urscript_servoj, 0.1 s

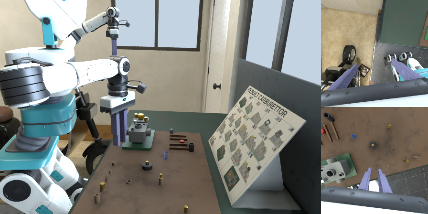R joints 129 77 -120 131 -78 91 93, 324 -313 102, 0 1 -100, -66 -75 -1, 24. L joints 169 66 -136 98 -59 115 -153, 336 414 317, 0 0 -100, 0 -100 0, 128. Torso joints 299. Base. Camera 293 -1062 455, 21 93 -29, 98 -22 2
servoj([2.2564, 1.3455, -2.0896, 2.2886, -1.3575, 1.5830, 1.6221]) # right
rq_move(207) # right
servoj([2.9554, 1.1465, -2.3775, 1.7039, -1.0272, 2.0123, -2.6775]) # left
rq_move(0) # left
set_torso([0.299])
set_base([0.000, 0.000, 0.0000])

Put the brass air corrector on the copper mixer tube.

servoj([2.2529, 1.4994, -2.0860, 2.3091, -1.4290, 1.6613, 1.3622]) # right
servoj([2.9556, 1.1463, -2.3776, 1.7046, -1.0282, 2.0124, -2.6774]) # left
set_base([0.000, 0.000, 0.0002])
